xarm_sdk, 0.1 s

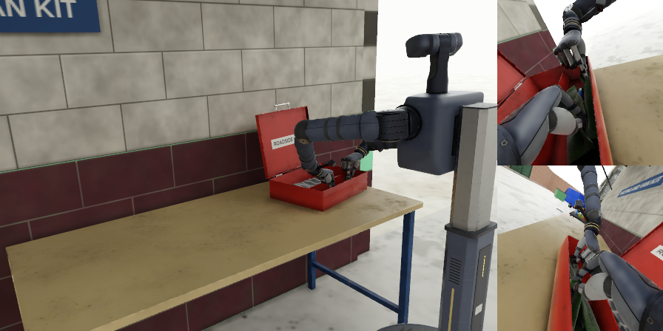R 557 -119 107, -11 38 -92, 8 92 38, 0, tips 15 41 125, 22 55 126, 7 45 63, -10 43 56, -22 42 51. L 553 -3 69, -17 -32 -93, -44 87 -22, 0, tips 15 -39 125, 16 -52 126, 7 -45 63, -11 -43 56, -22 -42 51. Base. Camera -775 1375 697, 80 -54 -25, -56 -82 -4
right.set_servo_cartesian([557.4, -118.7, 107.0, 157.6, -7.4, 178.1])
right.set_gripper_position(0)
right.move_thumb(14.7, 41.2, 124.7)
right.move_index(22.2, 55.2, 126.3)
right.move_middle(6.5, 44.8, 63.0)
right.move_ring(-10.1, 42.6, 55.7)
right.move_little(-21.9, 41.9, 50.9)
left.set_servo_cartesian([553.2, -2.7, 68.9, -166.8, -16.9, -156.8])
left.set_gripper_position(0)
left.move_thumb(15.1, -39.1, 125.4)
left.move_index(16.4, -52.3, 125.8)
left.move_middle(6.7, -45.1, 62.7)
left.move_ring(-10.5, -42.6, 55.8)
left.move_little(-22.0, -41.6, 50.8)
base.move(0.0, 0.0, 0.0)

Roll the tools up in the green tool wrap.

right.set_servo_cartesian([557.0, -118.7, 107.4, 157.6, -7.4, 178.2])
right.set_gripper_position(4)
right.move_thumb(16.6, 60.1, 117.3)
right.move_index(19.6, 36.3, 118.5)
right.move_middle(6.5, 44.9, 63.0)
right.move_ring(-10.1, 42.7, 55.4)
right.move_little(-21.5, 41.7, 51.2)
left.set_servo_cartesian([550.3, -1.4, 68.7, -167.5, -17.1, -157.1])
left.set_gripper_position(4)
left.move_thumb(16.9, -60.2, 117.5)
left.move_index(20.2, -32.4, 118.3)
left.move_middle(6.7, -44.8, 63.2)
left.move_ring(-10.8, -42.8, 55.5)
left.move_little(-21.5, -41.4, 50.9)
